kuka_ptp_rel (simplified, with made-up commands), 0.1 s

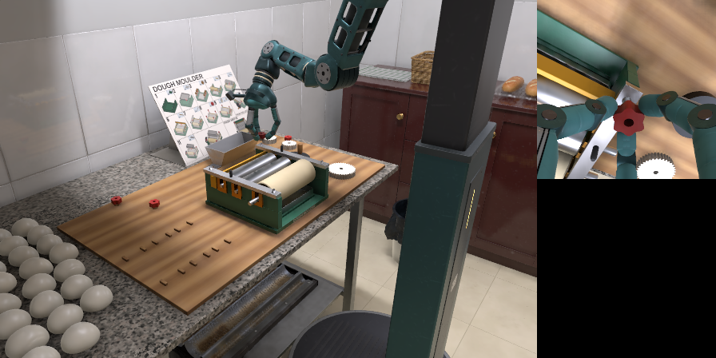R joints 19 16 82 40 -106 83, 457 -55 163, 0 0 -100, -6 -100 0, 24, tips 0 -18 152, 19 11 152, -18 11 152. Torso joints 825. Base. Camera -318 969 644, 53 -72 -44, -81 -58 -1

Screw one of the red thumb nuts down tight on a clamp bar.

PTP_REL {A1 0.03, A2 0.06, A3 -0.45, A4 -0.07, A5 0.28, A6 -0.28}
GRIP(8.9)
